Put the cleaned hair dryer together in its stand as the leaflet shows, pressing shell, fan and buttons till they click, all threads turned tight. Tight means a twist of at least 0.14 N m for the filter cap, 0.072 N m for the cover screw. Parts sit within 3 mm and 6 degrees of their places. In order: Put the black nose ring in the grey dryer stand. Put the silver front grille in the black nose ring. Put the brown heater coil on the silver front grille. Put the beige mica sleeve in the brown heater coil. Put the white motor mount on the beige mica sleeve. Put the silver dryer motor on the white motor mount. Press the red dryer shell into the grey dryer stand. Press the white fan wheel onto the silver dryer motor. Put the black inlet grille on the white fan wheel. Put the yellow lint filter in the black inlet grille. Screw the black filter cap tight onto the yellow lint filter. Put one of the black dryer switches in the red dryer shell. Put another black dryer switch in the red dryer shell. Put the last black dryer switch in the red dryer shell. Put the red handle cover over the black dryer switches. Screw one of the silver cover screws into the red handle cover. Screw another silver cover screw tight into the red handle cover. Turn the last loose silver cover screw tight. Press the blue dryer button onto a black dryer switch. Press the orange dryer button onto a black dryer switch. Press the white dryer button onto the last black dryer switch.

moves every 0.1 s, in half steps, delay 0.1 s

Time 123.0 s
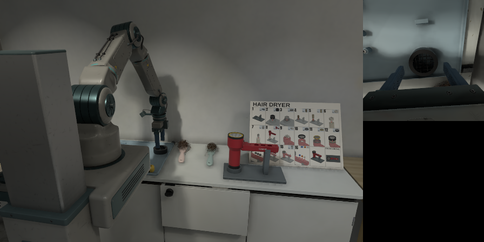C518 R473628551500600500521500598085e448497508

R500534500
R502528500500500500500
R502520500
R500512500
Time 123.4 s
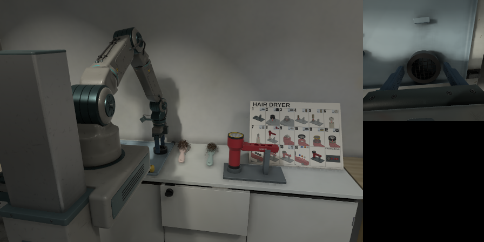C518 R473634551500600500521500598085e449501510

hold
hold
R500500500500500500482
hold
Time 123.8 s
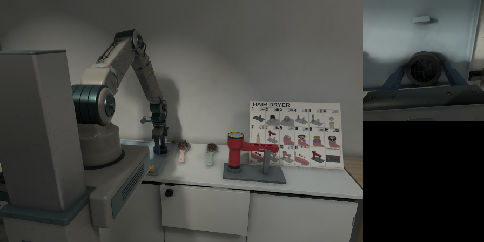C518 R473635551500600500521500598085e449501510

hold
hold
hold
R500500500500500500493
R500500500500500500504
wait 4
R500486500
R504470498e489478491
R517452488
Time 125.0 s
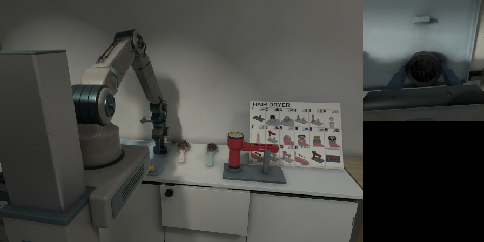C518 R473633551500600500521500598072e449499509

R531442476
R554436463
R569434453
R578434448
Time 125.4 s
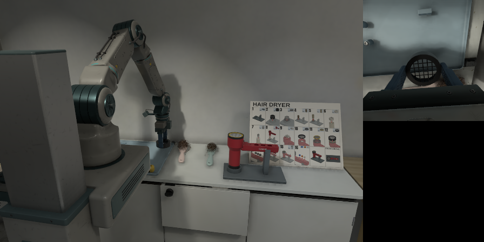C518 R481622546500600500521500598072e453489502

R580436445
R581440443
R581442443e533462456
R585444443
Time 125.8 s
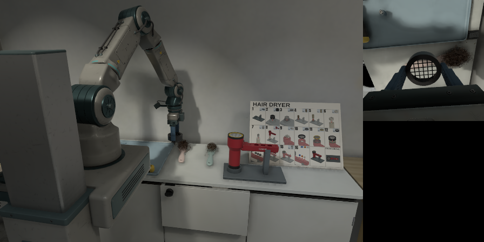C518 R497609534500600500521500598072e462480492

R583446443
R585448443
R587450440
R589450440
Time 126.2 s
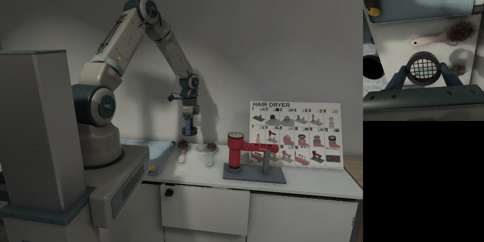C518 R514598523500600500521500598072e469474483

R589454440e531486462
R589456440e530490466
R589462438
R591466438
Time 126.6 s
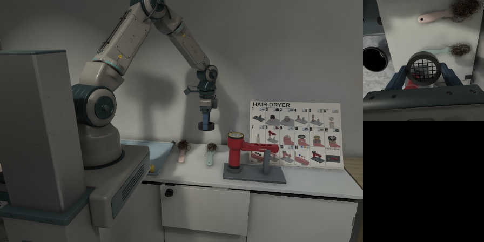C518 R532589511499600500521500598072e476472475

R591472438
R583480443
R572492448500500498500
R554504463
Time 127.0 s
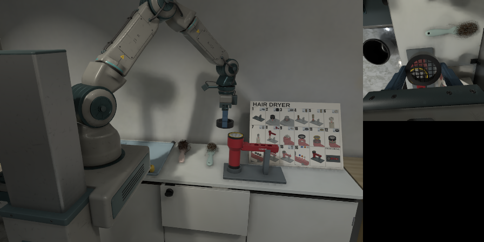C518 R549584499499600500521500598072e485473469

R537512475
R519510488
hold
R498500502
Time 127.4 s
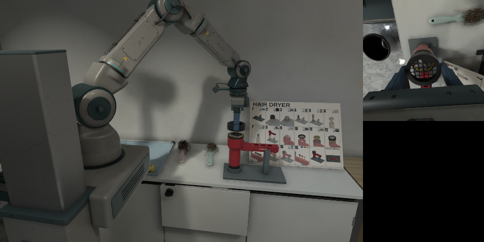C518 R556585494500600500521500598072e488476468

hold
R500500500
R500506498
R500518498
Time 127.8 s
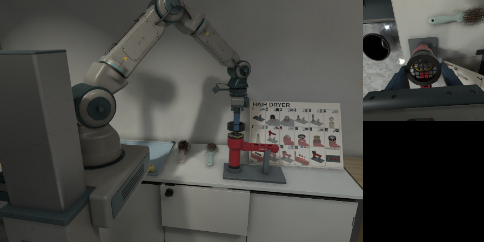C518 R556586494500600500521500598072e488476468

R498528500
R500530500e507516511
R500526500e505514511
R498522500
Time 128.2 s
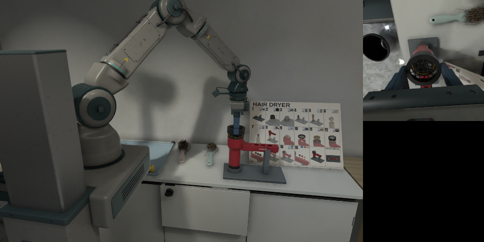C518 R556591494500600500521500598072e490478470

R500518500
R500516500
R500512500
R500508500
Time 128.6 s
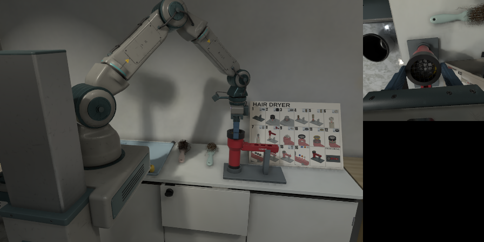C518 R556594494500600500521500598072e491480471

hold
hold
hold
R500500502500520500500
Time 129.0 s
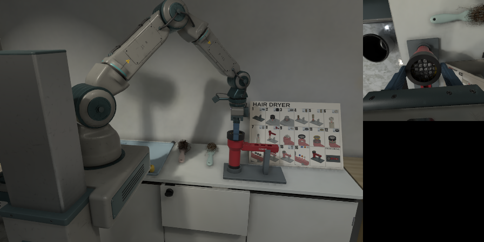C518 R556595494500600500521500598072e491480471

R500502502500558500500
R500502500500588500500
R500504500500598500500
R500504500500600500500
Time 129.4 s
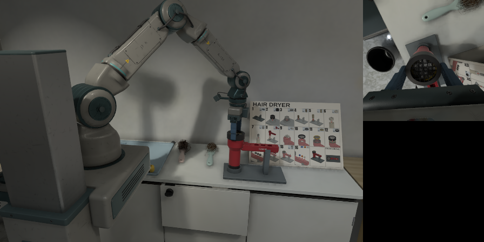C518 R556595494500600500560500580072e489481475

R500504502500600500500
R500504500500600500500
R500502500502598500500
R500502500502598500500
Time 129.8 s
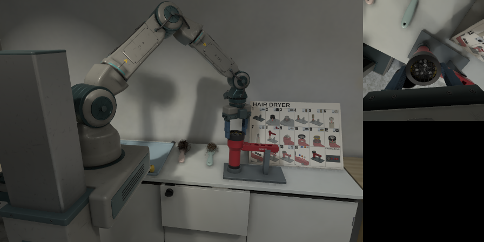C518 R556595494500600500597500523072e486484480

R502504500500600502500
R502502500500600502500
R502502498500600500500
R500502498500600500500
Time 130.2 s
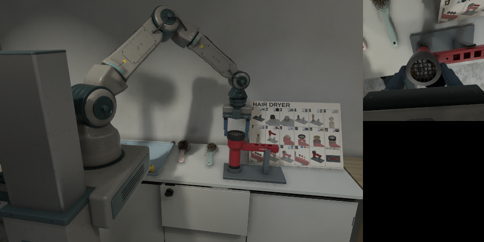C518 R556595494500600500590500456072e483486486

R500502498500600502500
R500502498500600502500
R500502498500600502500
R500502498500600502500
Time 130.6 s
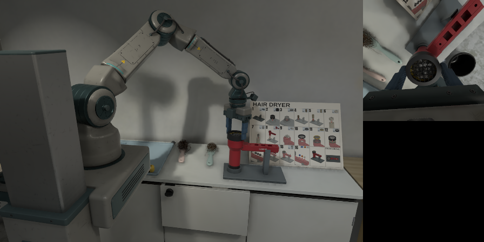C518 R556595494500600500540500408072e481490490

R500502500500598502500
R500502500500598502500
R500502500500600500500
R500502498500600500500
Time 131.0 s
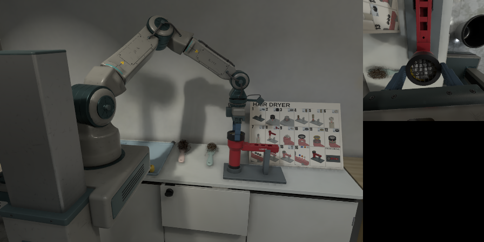C518 R556595494500600500472500404072e478494495

R500502498500600500500
R500502498500600500500
R500502500500600500500
R500502500500600500500
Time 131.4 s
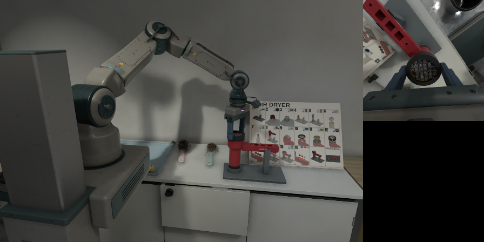C518 R556595494500600500417500445072e477498499

R500502500500598500500
R500502500500598500500
R500502500500600500500
R500502500500600500500
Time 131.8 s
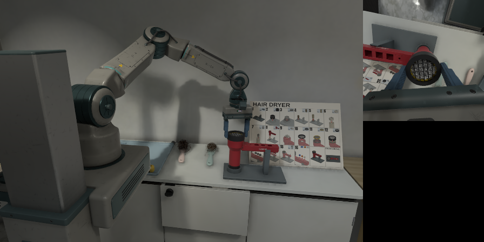C518 R556595494499600500401499511072e475502502

R500502500500572500500
R500502500500534498500
hold
hold
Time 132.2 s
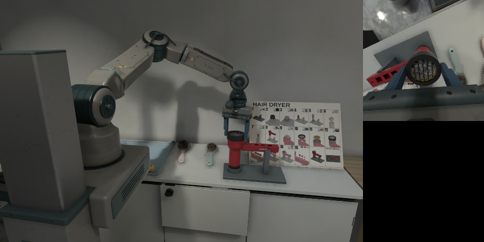C518 R556595494500600500413500550072e474504503

R500500500
hold
R500500498
R502500498500500500513
hold
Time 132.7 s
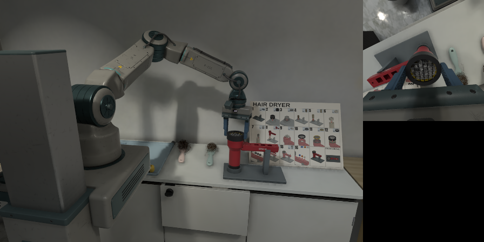C518 R555595494500600500413500550075e474504503

hold
hold
R498498500500492500500
R500500500500456500500
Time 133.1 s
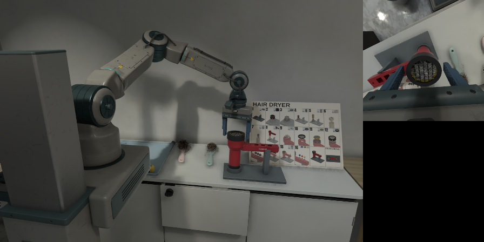C518 R556595494500600500413500549085e474504503

R500500500500418500500
R500500500500394500500e508476483
R500498502500390498500
R500500500500390500500
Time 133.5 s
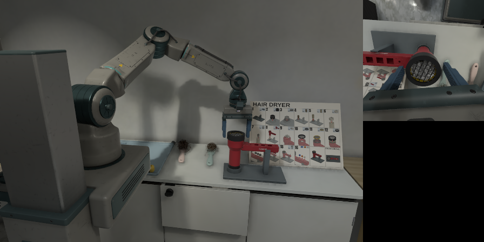C518 R556596494500600500401500486085e476499500

R500500500500390500500
R500500500500388500500e513474476
R498500500502388500500
R498500500500390500500
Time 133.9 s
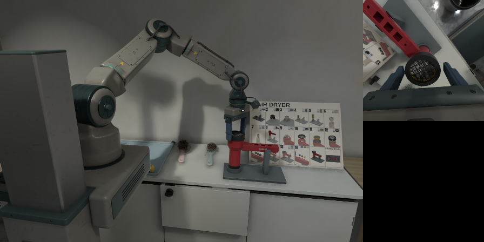C518 R556596494500600500440500420085e479493494

R500500500500390500500e513478474
R500498502500390500500
R500500500500390498500
R500498498500390498500
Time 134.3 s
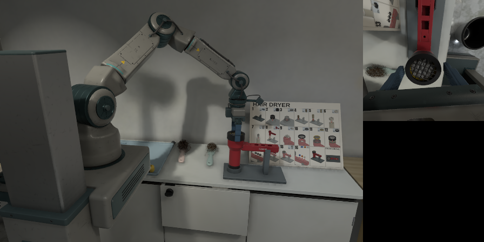C518 R556596494500600500512500401085e482489489

R500500500500390500500e517480472
R500500502500390500500
R500500500500390500500
R500500500500390500500
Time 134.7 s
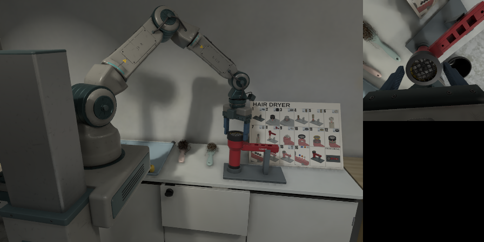C518 R556596494500600500578500437085e485485482

R500500500500390500500e516488470
R500500500500390500500
R500500500500390500500
R500498500502390500500
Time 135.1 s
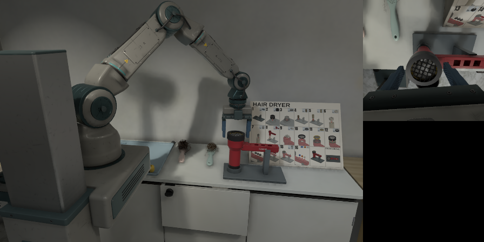C518 R556596494499600500600501510085e489482476

R500498500502390498500
R500500500500390498500e514490470
R498500500500390498500
R500500502500390500500
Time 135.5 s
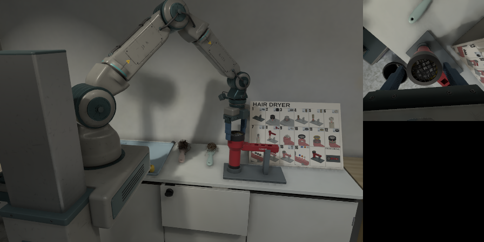C518 R556596494500600500564500577085e493480469

R500500500500396500500
R500500500500432500500
hold
R500500500500496500500
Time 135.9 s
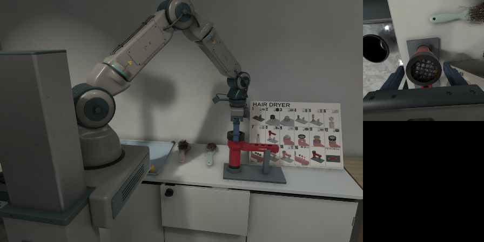C518 R556596494500600500520500598085e496480464

hold
R500500500
R498500500500502500482
hold
hold
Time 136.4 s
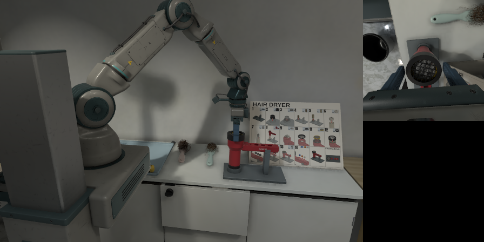C518 R556596494500600500521500598072e495479464

hold
R500500500
R500502500500500500494
hold
R500504500
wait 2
R500502500500520500500
R500502500500558500500
R500504500500590500500
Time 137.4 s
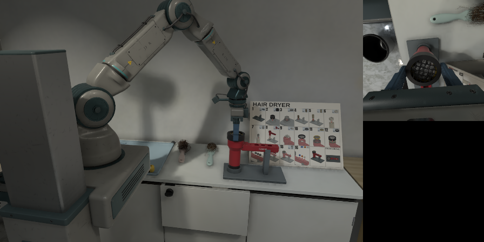C518 R556596494500600500529500596072e495480466

R500504500500602500500
R500502500500602502500
R502502500500602502500
R502502500500602500500
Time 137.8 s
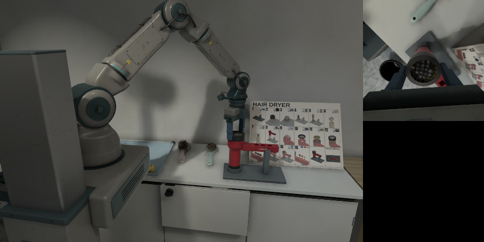C518 R556596494500600500584500555072e492481471

R500502500500602500500
R500502500500602500500
R502502500500602500500
R502502500500602500500
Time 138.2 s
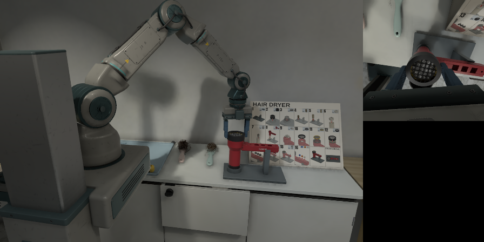C518 R556596494500600500599500487072e488483477

R502502500500602502500
R500502498500602500500
R500502498500602500500
R500502498500602500500
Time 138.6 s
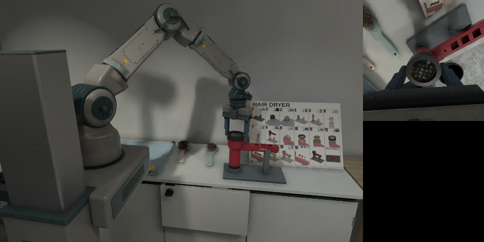C518 R556596494500600500566500425072e485485483

R502502498500600502500
R500502500500600502500
R500502500500602500500
R500502500500602500500
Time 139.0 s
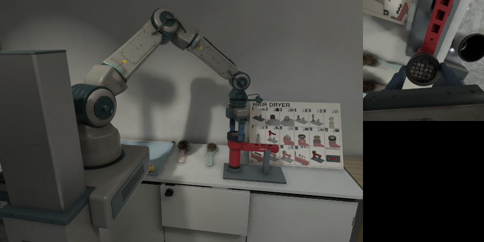C518 R556596494500600500501500400072e483489488

R500502498500600500500
R500502498500584500500
R500502498500562500500
R500502500500546500500
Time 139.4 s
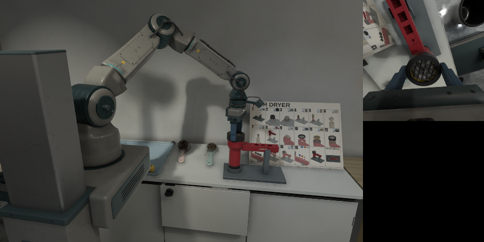C518 R556596494500600500442500419072e480492492

R500502500500540500500
R500500500500538500500
R500502500500538500500
R500502498500540500500
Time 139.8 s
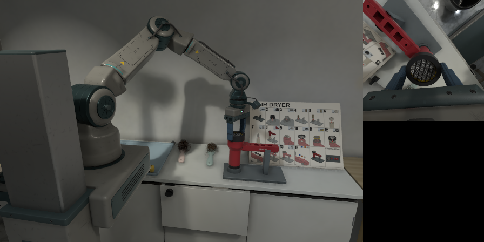C518 R556596494500600500421500439072e479493494

R500502500500540500500
R500502500500540500500
R500500500500538500500
R500502498500532500500
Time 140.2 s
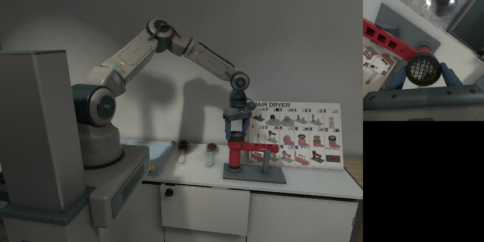C518 R556596494499600500407499463072e479495496

R500502498500522500500
R500500500500498500500
hold
hold
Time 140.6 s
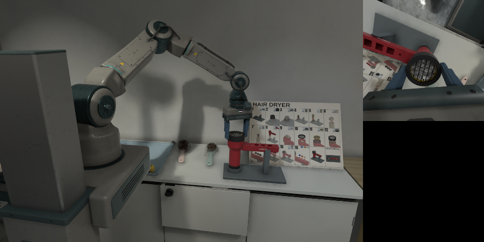C518 R556596494499600500404499471072e478495496

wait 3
R500498500
hold
R500498500500498500513
hold
hold
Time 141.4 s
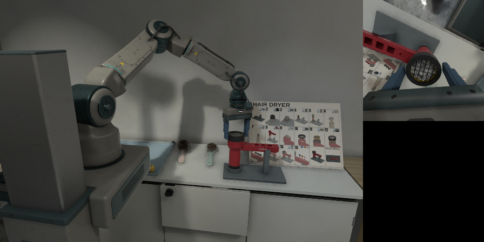C518 R556596494499600500405499470085e478495496

hold
R500498500
R500486500
R498472500500498500500
R484458502500484500500
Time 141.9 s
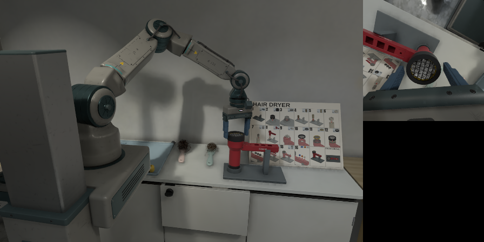C518 R556593494500600500405499469085e478494495

R466454504500468500500
R437466510500450500500
R413488513500438500500
R399508517500432500500
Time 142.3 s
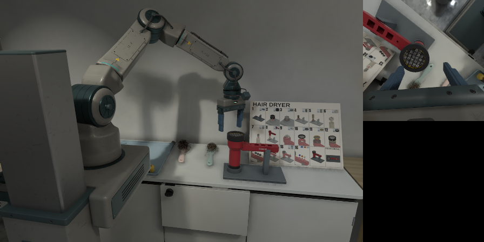C518 R545587495500600500419500441085e469483492

R399518515500430500460e444458489
R401526515500430500460
R401530517498430500460
R401532515498430500464
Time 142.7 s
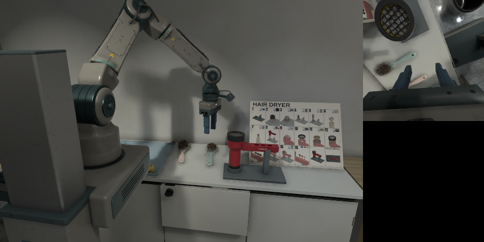C518 R525592499500600500456500410043e458475489

R403532514500430502500
R403534514500432502500
R403534514500432500500
R403536514500430500500
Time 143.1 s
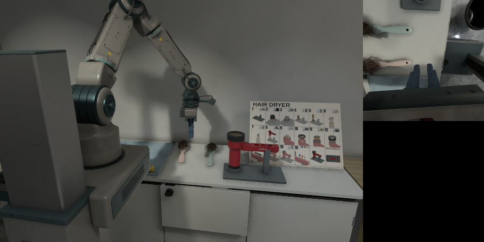C518 R505599501500600499504499400016e453470486

R405536514500430500500
R407538514500430500500
R405540514500430500500
R405540514500430500500
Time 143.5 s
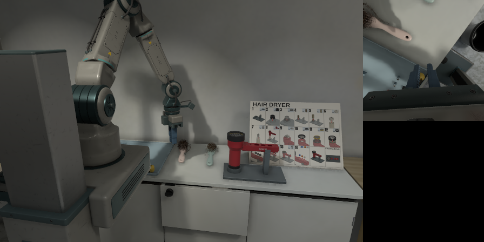C518 R486606504500600499551499414016e450469485

R407540514500432500500
R407540516500432502500
R405540514500432502500
R403542514502432500500
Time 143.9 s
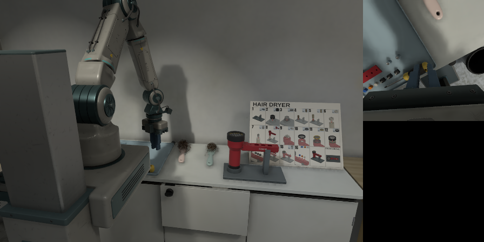C518 R467615507500600499585500448016e448472489

R403542514502434500500
R409538514500454500500
R419534512500478502500
R437526510
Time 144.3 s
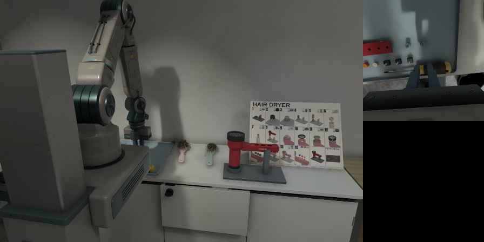C518 R448623510500600500598500478016e441477495

R456518506
R476508503500500500500
hold
hold
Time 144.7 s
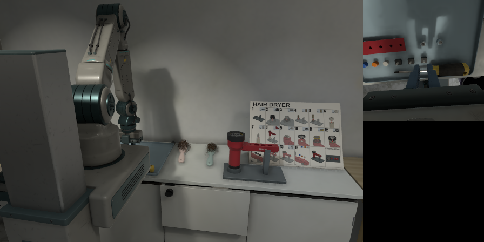C518 R442625511500600500598500479016e438479497

R502500500
hold
R502512502
R504530503
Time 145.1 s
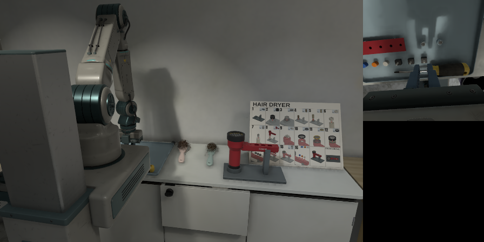C518 R442626511500600500598500479016e438480498

R505540505
R502536504
R500524502
R500512500
